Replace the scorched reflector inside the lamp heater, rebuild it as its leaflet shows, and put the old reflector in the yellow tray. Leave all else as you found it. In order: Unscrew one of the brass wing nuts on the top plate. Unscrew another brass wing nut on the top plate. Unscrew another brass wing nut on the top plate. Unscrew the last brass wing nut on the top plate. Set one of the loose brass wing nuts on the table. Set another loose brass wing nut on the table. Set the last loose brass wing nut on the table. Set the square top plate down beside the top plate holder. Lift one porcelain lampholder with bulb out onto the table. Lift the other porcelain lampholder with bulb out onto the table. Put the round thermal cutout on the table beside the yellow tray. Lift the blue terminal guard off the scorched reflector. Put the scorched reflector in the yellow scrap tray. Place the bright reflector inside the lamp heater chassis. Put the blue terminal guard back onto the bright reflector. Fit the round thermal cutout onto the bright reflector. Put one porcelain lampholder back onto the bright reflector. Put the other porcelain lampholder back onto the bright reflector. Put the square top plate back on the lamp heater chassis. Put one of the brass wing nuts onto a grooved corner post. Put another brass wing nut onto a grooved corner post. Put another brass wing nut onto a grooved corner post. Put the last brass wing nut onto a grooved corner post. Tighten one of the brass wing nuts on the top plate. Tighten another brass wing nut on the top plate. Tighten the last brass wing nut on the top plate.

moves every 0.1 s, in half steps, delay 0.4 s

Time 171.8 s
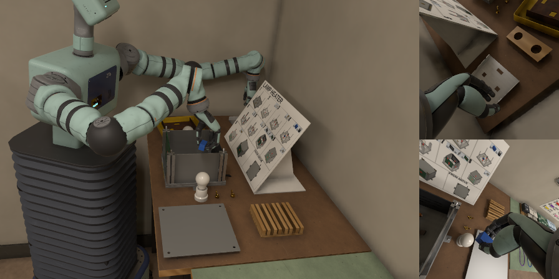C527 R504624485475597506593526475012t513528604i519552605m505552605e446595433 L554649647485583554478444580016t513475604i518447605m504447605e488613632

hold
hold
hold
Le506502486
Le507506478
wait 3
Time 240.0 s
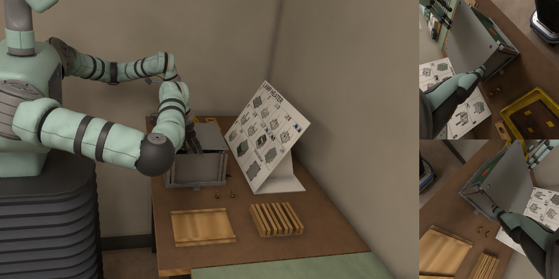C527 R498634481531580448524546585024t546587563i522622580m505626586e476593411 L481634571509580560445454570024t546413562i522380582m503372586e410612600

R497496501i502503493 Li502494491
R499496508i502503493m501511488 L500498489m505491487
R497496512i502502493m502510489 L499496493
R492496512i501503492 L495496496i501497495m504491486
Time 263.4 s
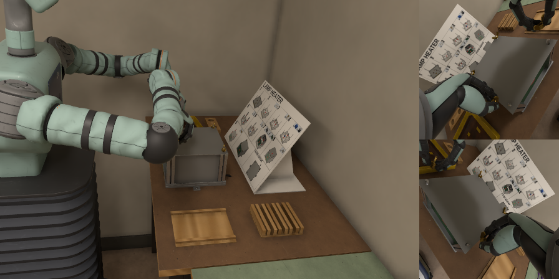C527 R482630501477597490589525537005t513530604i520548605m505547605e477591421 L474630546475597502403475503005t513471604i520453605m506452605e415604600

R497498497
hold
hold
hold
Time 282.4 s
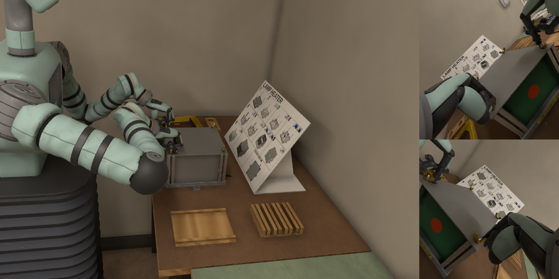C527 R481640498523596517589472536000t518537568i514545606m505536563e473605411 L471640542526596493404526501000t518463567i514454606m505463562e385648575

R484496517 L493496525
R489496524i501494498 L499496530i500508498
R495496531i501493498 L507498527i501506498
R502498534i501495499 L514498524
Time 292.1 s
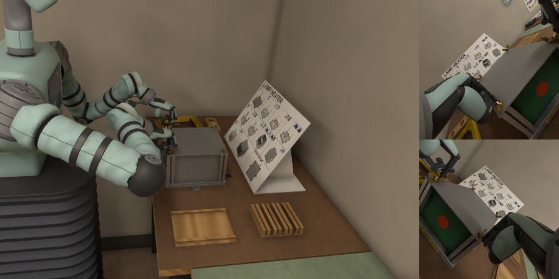C527 R476640497523596517589472536000t518537568i515541605m505536563e472607411 L474640547526596493404526501000t518463567i514459605m505463562e386647576

Li499494501
Li499494501
R496496500
R493496506 Li499495501
hold
R497498503e504494506
hold
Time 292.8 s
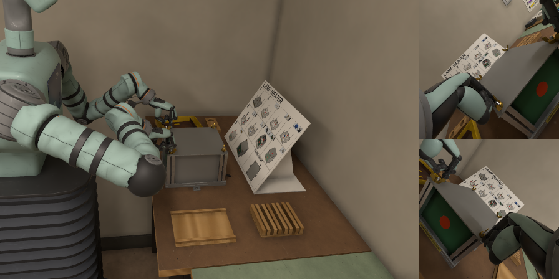C527 R476640498523596517589472536000t518537568i515541605m505536563e472607411 L474640547526596493404526501000t518463567i514457605m505463562e386647576

hold
hold
R496498505
R494498508
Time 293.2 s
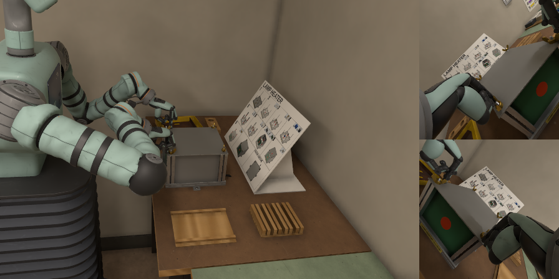C527 R475640498523596516589472536000t518537568i515540605m505536563e472607413 L474640546526596493403526501000t518463567i514457605m505463562e386647576

Ri499500500
hold
hold
R495498506 L497496492
L497496488i499496500
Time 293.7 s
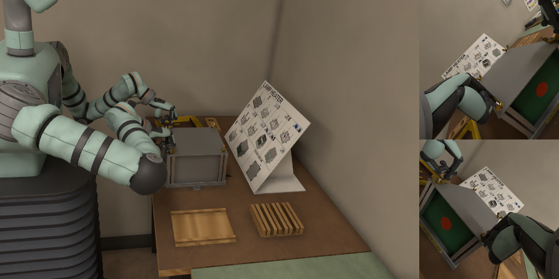C527 R475640499523596516589472536000t518537568i515540605m505536563e472607414 L474640546526596493403526501000t518463567i514457605m505463562e386647576

L499496488i499496500
hold
L499496493
hold
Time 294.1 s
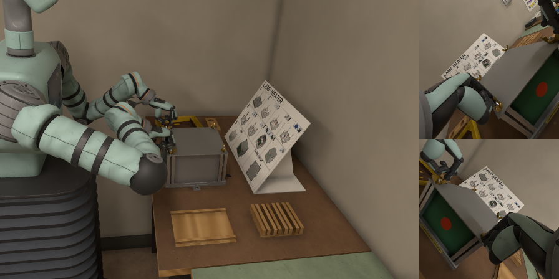C527 R475640499523596516589472536000t518537568i514540605m505536563e472607414 L474640546526596493403526501000t518463567i514457605m505463562e386647576

Li499497500
Ri500501500 Li500498500
L496498494
L493498490i500498500
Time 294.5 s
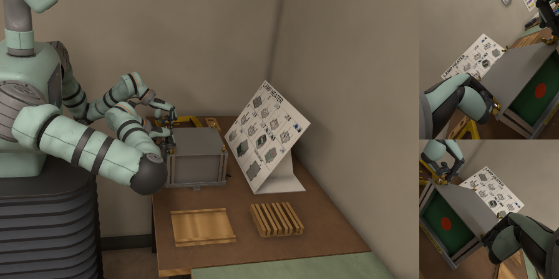C527 R475640499523596516589472536000t518537568i514540604m505536563e472607414 L474640545526596493403526501000t518463567i514457605m505463562e387647576

R493496506i499502501 L491496487
Ri499502500 L491496487i500499500
Ri499503501 L492498490i500500499
Ri499502501 Li500501499
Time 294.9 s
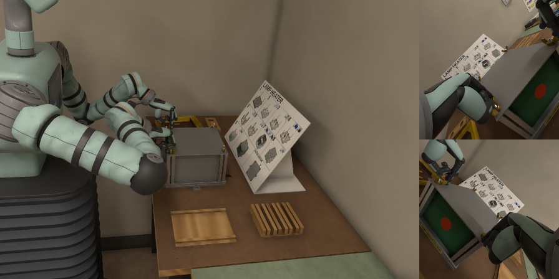C527 R476640499523596516589472536000t518537567i515539604m505536563e472607414 L474640545526596493403526501000t518463567i514456606m505463562e387647575

Ri499504501 Li501504498
Ri500501500 Li501505498
hold
Ri499504501 Li500504498
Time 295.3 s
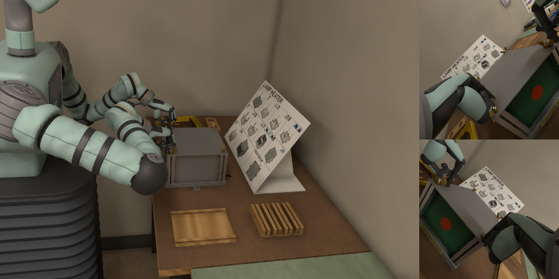C527 R475640499523596517589472536000t518537568i515539604m505536563e472607414 L473640543526596493404526501000t518463567i513452607m505463562e387648575

L489496500
Ri499505502 L484496497i501505498
Ri499505502 L487498501i501505498
Ri500501500 L493498501
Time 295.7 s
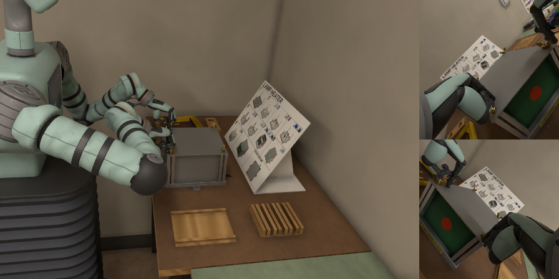C527 R475640499523596517589472536000t518537568i515540604m505536563e472607414 L473640542526596493404526501000t518463567i514453606m505463562e387648574

hold
Ri500499500 Li500499501
hold
hold
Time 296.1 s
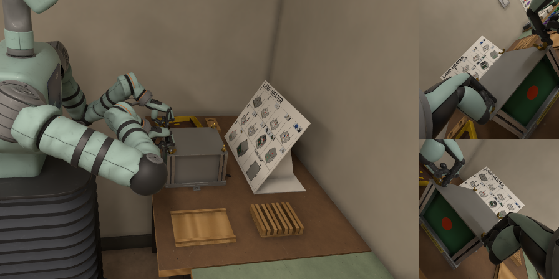C527 R475640499523596517589472536000t518537568i514542605m505536563e472607414 L471640542526596493404526501000t518463567i515461604m505463562e386648574

hold
hold
L498498505
L497498507
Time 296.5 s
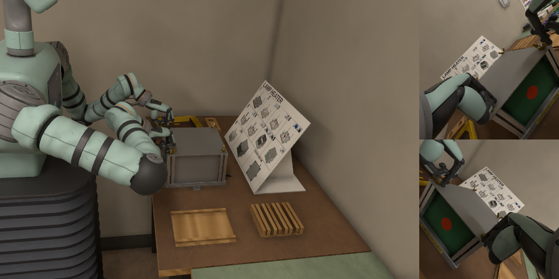C527 R475640499523596517589472536000t518537568i515540604m505536563e472607414 L471640542526596493403526501000t518463567i515461604m505463562e386648574

Ri500501500
hold
hold
L491498500
Ri499502501 L487498501
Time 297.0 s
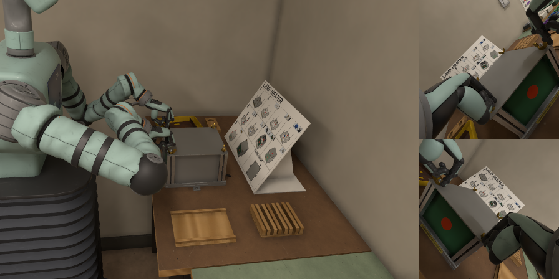C527 R475640499523596517589472536000t518537568i515540604m505536563e472607414 L471640542526596493404526501000t518463567i515460604m505463562e385648574

Ri500501500 L488498501
L492498503
Ri500500499
Ri500501501
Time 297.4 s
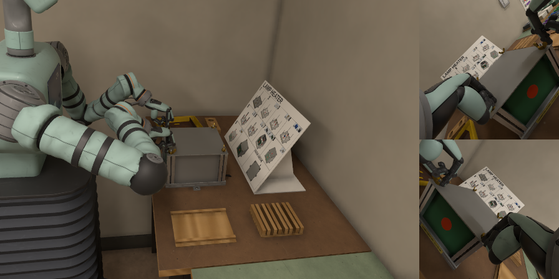C527 R475640499523596517589472536000t518537568i515540604m505536563e472607414 L470640542526596493404526501000t518463567i515460604m505463562e385648574

Ri499503501
Ri500501500
hold
Ri500502500 L492498503
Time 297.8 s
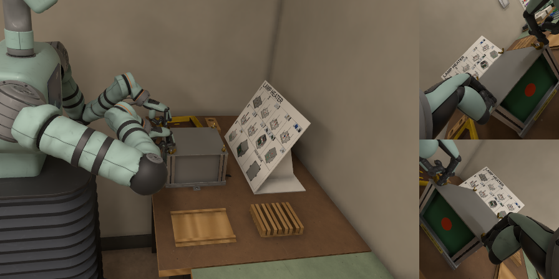C527 R475640499523596517589472536000t518537568i515539604m505536563e472607414 L469640542526596493404526501000t518463567i515460604m505463562e383648574

Ri500502500 L487498505
Ri500502500 L489496506
L492498503
Ri500502500
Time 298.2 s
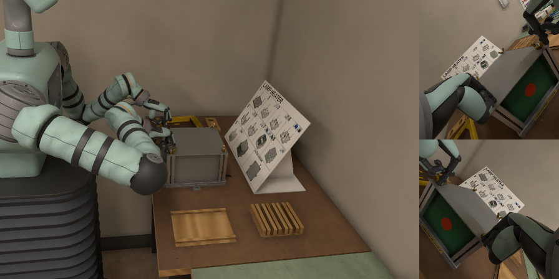C527 R475640499523596517589472536000t518537567i515539604m505536563e472607414 L469640542526596493403526501000t518463567i515460604m505463562e383648575

hold
Ri499503500
hold
L497496503
